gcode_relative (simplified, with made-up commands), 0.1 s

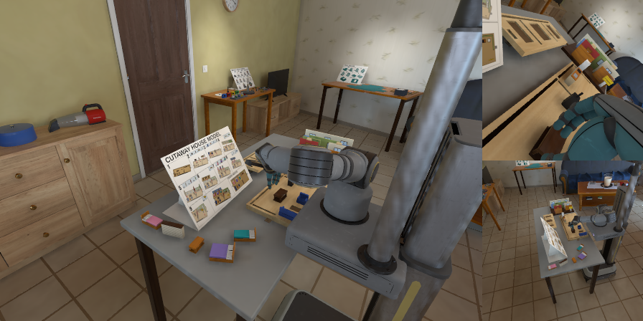R 354 -64 91, 1 -1 -100, 2 -100 1, 30, tips 13 18 104, 20 61 105, 5 60 105. Base. Camera -20 712 637, 50 -73 -46, -82 -58 2

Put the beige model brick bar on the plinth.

G91 G1 X3.2 Y3.0 Z4.9 A-0.1 B0.0 C1.5 S30.3
